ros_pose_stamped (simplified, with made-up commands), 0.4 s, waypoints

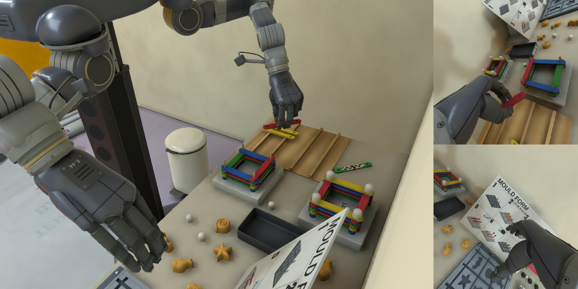R 371 -473 1053, 0 0 -100, 100 0 0, 96, tips 15 -12 123, 21 106 124, 4 106 125, -13 107 122, -28 104 102. L 436 92 915, 0 1 -100, -66 75 1, 14, tips 15 -31 124, 24 -60 126, 6 -60 126, -10 -41 64, -21 -39 58. Base. Camera 629 -660 1397, -38 72 -58, 90 43 -7
right_pose: {position: {x: 0.3709, y: -0.4727, z: 1.0526}, orientation: {x: -0.707, y: -0.707, z: 0.001, w: 0.001}}
right_gripper: {position: 0.0960}
right_thumb: {thumb_x: 0.0149, thumb_y: -0.0120, thumb_z: 0.1231}
right_index: {index_x: 0.0211, index_y: 0.1056, index_z: 0.1242}
right_middle: {middle_x: 0.0039, middle_y: 0.1063, middle_z: 0.1253}
right_ring: {ring_x: -0.0125, ring_y: 0.1067, ring_z: 0.1216}
right_little: {little_x: -0.0281, little_y: 0.1044, little_z: 0.1022}
left_pose: {position: {x: 0.4360, y: 0.0919, z: 0.9152}, orientation: {x: -0.353, y: 0.936, z: 0.005, w: 0.000}}
left_gripper: {position: 0.0138}
left_thumb: {thumb_x: 0.0148, thumb_y: -0.0312, thumb_z: 0.1242}
left_index: {index_x: 0.0236, index_y: -0.0599, index_z: 0.1259}
left_middle: {middle_x: 0.0060, middle_y: -0.0602, middle_z: 0.1258}
left_ring: {ring_x: -0.0096, ring_y: -0.0407, ring_z: 0.0643}
left_little: {little_x: -0.0212, little_y: -0.0394, little_z: 0.0583}
base: {forward: 0.0000, left: 0.0000, turn_left: 0.000}

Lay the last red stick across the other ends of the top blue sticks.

right_pose: {position: {x: 0.3711, y: -0.4724, z: 1.0530}, orientation: {x: -0.707, y: -0.707, z: 0.001, w: 0.000}}
left_pose: {position: {x: 0.3882, y: 0.0279, z: 0.9170}, orientation: {x: -0.542, y: 0.840, z: 0.004, w: 0.000}}
left_gripper: {position: 0.0107}
left_thumb: {thumb_x: 0.0151, thumb_y: -0.0333, thumb_z: 0.1245}
left_index: {index_x: 0.0233, index_y: -0.0588, index_z: 0.1255}
left_middle: {middle_x: 0.0060, middle_y: -0.0593, middle_z: 0.1255}
left_ring: {ring_x: -0.0096, ring_y: -0.0408, ring_z: 0.0642}
left_little: {little_x: -0.0210, little_y: -0.0394, little_z: 0.0583}
